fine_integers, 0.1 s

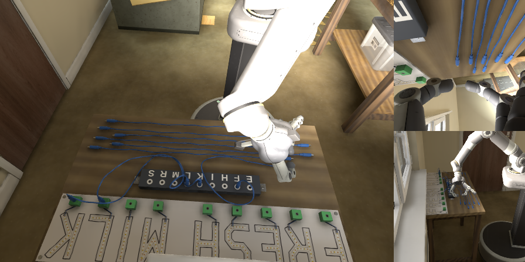R 505 209 70, -22 61 -76, -97 -18 14, 23, tips 0 -24 158, 30 125 157, 0 22 160, -30 124 158. Base. Camera 892 53 645, -54 -19 -82, -35 94 2
50509,20920,6956,-20050,17633,8633,2255,0,-2390,15782,3034,12491,15659,0,2194,16007,-3034,12361,15805,0,0,0

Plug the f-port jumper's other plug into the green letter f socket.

50184,21314,3593,-20368,17583,8615,2224,0,-2378,15787,3034,12498,15651,0,2199,16025,-3034,12491,15715,0,0,3
